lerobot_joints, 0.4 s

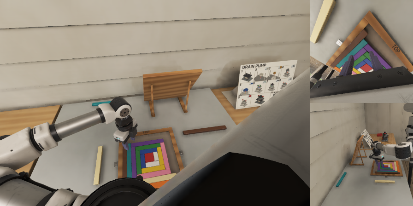R joints -48 93 99 135 86 86 61, 530 -95 83, -14 6 -99, 54 -83 -13, 46. Torso joints 665. Base. Camera 236 -44 656, 57 -38 -73, -56 -83 0
{"j1.pos": -48.3, "j2.pos": 93.0, "j3.pos": 98.7, "j4.pos": 134.8, "j5.pos": 86.2, "j6.pos": 85.6, "j7.pos": 61.3, "grip.pos": 42, "t1.pos": 665.0, "forward.pos": 0.0, "left.pos": 0.0, "turn_left.pos": 0.0}

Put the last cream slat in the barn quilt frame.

{"j1.pos": -59.3, "j2.pos": 93.0, "j3.pos": 99.4, "j4.pos": 137.4, "j5.pos": 89.7, "j6.pos": 84.8, "j7.pos": 86.4, "grip.pos": 42, "t1.pos": 666.6, "forward.pos": -0.1, "left.pos": -0.1, "turn_left.pos": 0.0}
